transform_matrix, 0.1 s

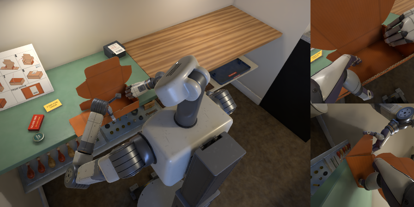R 555 -64 879, 63 19 -75, -13 98 14, 7, tips 13 41 124, 20 62 124, 4 63 124, -13 62 121, -28 64 110. L 491 109 878, -14 -25 -96, -99 5 14, 96, tips 15 8 123, 21 -106 124, 4 -108 125, -13 -107 121, -28 -103 103. Base. Camera -243 343 1873, 51 -38 -77, -57 -82 3
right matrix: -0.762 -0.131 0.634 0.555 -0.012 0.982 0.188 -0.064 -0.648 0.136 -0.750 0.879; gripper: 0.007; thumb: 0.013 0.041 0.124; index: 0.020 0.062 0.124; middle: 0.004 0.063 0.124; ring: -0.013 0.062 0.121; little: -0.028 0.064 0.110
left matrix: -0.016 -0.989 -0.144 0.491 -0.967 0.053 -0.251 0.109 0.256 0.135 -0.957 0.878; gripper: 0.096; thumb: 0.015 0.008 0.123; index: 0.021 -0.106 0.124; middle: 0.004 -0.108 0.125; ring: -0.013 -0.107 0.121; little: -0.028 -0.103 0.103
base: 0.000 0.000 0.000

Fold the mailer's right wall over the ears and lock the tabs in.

right matrix: -0.767 -0.132 0.628 0.557 -0.016 0.982 0.186 -0.062 -0.641 0.132 -0.756 0.858; gripper: 0.000; thumb: 0.016 0.050 0.120; ring: -0.012 0.061 0.121; little: -0.027 0.063 0.109
left matrix: -0.006 -0.978 -0.209 0.488 -0.965 0.061 -0.254 0.109 0.261 0.200 -0.944 0.864; thumb: 0.015 0.010 0.124; middle: 0.002 -0.103 0.127; ring: -0.013 -0.107 0.122; little: -0.028 -0.104 0.103
